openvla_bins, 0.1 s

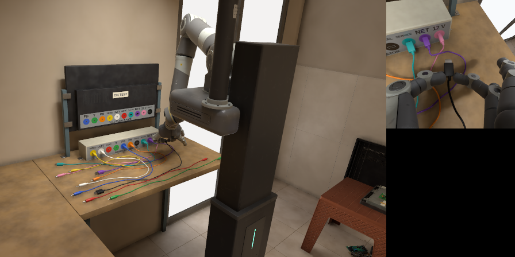R -145 67 1607, -21 47 86, 95 -11 29, 12, tips 0 -21 158, 30 99 174, 0 15 161, -30 99 174. Base. Camera 675, 8 -94 -33

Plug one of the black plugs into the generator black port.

112 129 123 128 115 126 0 128 128 128 128 128 128 128 128 128 128 128 128 128 128 128
